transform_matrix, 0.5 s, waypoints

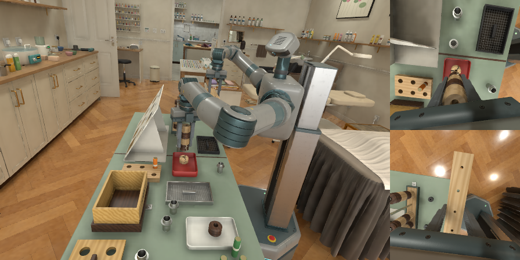R 396 -235 188, 0 0 -100, -97 -26 0, 50. L 450 347 109, 0 -1 -100, -87 -50 0, 40. Base. Camera 276 1200 580, 14 -90 -42, -98 -19 9
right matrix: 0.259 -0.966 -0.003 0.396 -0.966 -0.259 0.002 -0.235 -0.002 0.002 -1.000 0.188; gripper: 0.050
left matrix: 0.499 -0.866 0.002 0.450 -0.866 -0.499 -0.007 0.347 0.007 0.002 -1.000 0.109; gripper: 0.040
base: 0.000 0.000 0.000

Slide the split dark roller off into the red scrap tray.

right matrix: 0.260 -0.966 -0.001 0.396 -0.966 -0.260 0.000 -0.235 0.000 0.001 -1.000 0.188; gripper: 0.040
left matrix: 0.500 -0.866 0.000 0.431 -0.866 -0.500 0.000 0.402 0.000 0.000 -1.000 0.088; gripper: 0.030
